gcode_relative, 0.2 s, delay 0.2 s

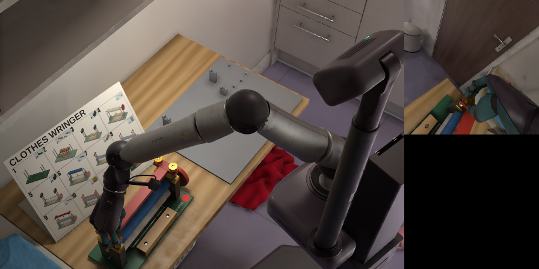R 313 549 173, 0 0 -100, -51 86 0, 13, tips 9 34 123, 29 58 124, 10 65 125, -11 43 56, -22 42 51. Base. Camera -411 838 1534, 49 -39 -78, -62 -78 0

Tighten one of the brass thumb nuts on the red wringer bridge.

G91 G1 X0.0 Y0.0 Z0.0 A0.0 B0.0 C0.0 S28.0
M100 (thumb) 2.4 -8.4 0.3
M100 (index) 0.9 6.9 0.3
M100 (middle) -0.6 6.1 0.3
M100 (ring) -0.3 -0.3 2.0
M100 (little) -0.4 -1.1 0.9
